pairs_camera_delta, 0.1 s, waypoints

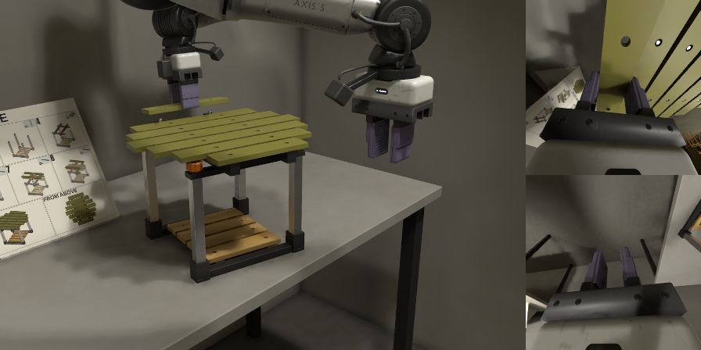R 176 -36 836, 2 94 34, -73 -22 64, 24. L -170 -160 1307, 8 97 24, 53 16 -83, 41. Base. Camera 1317, -1 -94 -35

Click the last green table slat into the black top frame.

R: position x=-1 y=-1 z=+0 | L: position x=-2 y=+13 z=+5 rotation rx=-0.1 ry=+0.6 rz=+0.3 grip=-9 | base forward=+0 left=+0 turn_left=+0.0
